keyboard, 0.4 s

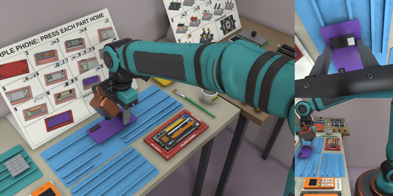R -86 682 655, -7 100 -7, 68 0 -73, 52. Camera 702, 0 68 73, 100 0 0

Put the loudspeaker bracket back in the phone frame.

> f1 x6
